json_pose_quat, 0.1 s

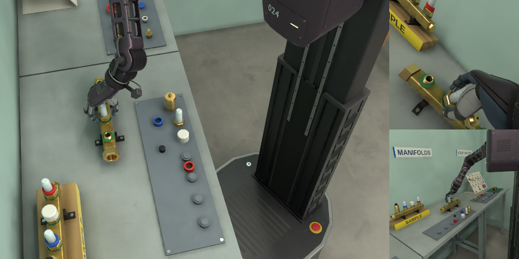R 455 -292 84, -1 0 -100, 93 -38 -1, 38, tips 12 14 104, 20 64 105, 5 65 105, -8 33 54, -18 33 49. Base. Camera 786 499 1123, -38 -46 -80, -77 63 0
{"arm": {"position": [0.455, -0.292, 0.084], "rotation": [0.002, -0.830, -0.558, 0.004], "gripper": 0.038, "thumb": [0.012, 0.014, 0.104], "index": [0.020, 0.064, 0.105], "middle": [0.005, 0.065, 0.105], "ring": [-0.008, 0.033, 0.054], "little": [-0.018, 0.033, 0.049]}, "base": [0.000, 0.000, 0.000]}

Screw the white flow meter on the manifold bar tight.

{"arm": {"rotation": [0.002, -0.667, -0.745, 0.000], "gripper": 0.037, "thumb": [0.012, 0.015, 0.104], "ring": [-0.009, 0.034, 0.055], "little": [-0.017, 0.033, 0.050]}}
